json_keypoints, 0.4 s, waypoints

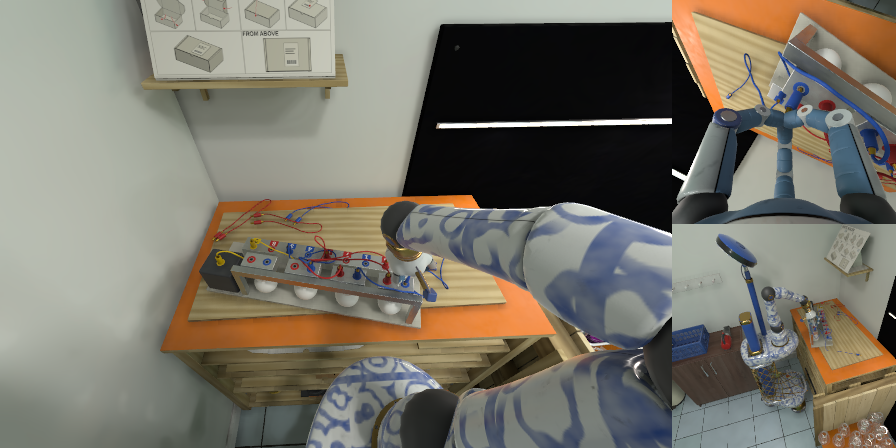R 378 -48 1065, 28 -29 -91, 31 93 -20, 0, tips 0 -6 134, 4 3 133, -7 5 134. Base. Head -3 46. Camera 21 147 1597, 70 -4 -72, -5 -100 0
{"arm": {"points": [344.0, -13.2, 1175.1, 375.1, -56.8, 1067.3, 381.2, -38.2, 1063.3], "thumb": [0.0, -6.5, 133.8], "index": [4.5, 3.4, 133.2], "middle": [-6.7, 5.1, 134.4]}, "base": [0.0, 0.0, 0.000], "head": [-0.052, 0.800]}

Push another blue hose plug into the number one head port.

{"arm": {"points": [338.8, -10.3, 1175.2, 367.5, -51.6, 1065.8, 373.6, -32.7, 1062.1], "thumb": [0.0, 2.4, 127.3], "index": [-4.2, -2.3, 125.8], "middle": [4.6, -2.9, 125.3]}, "head": [-0.052, 0.801]}
